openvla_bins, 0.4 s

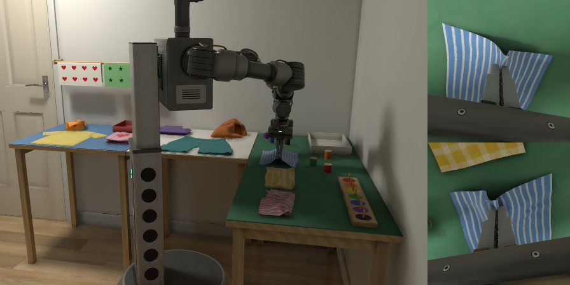R 307 46 1881, -1 97 25, -98 -6 20, 2. L 345 2 2059, -1 97 25, 98 6 -19, 2. Base. Camera 1332, 1 -97 -25

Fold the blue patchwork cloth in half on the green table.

127 105 122 128 126 127 0 127 104 122 128 128 128 0 128 128 128
